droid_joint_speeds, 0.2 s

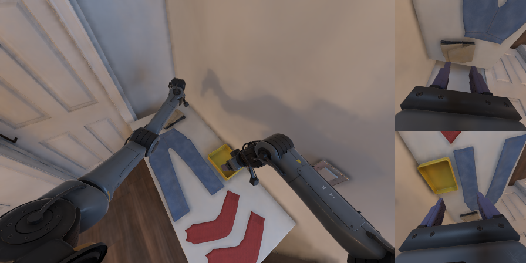R joints 83 6 -88 76 -70 -6 85, 528 100 341, 10 33 -94, -95 30 0, 75. L joints 54 26 -3 43 19 -85 36, 659 614 340, 12 39 -91, -95 30 0, 46. Torso joints 639. Base. Head 40 52. Camera 217 48 936, 47 40 -79, 64 -77 0

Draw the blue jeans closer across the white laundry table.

[-0.01, 0.00, -0.02, 0.01, 0.02, 0.00, 0.00, 0.20, -0.02, -0.01, 0.01, 0.00, 0.00, 0.01, 0.00, 0.51, -0.093, 0.000, 0.000, 0.00, 0.00, 0.00]
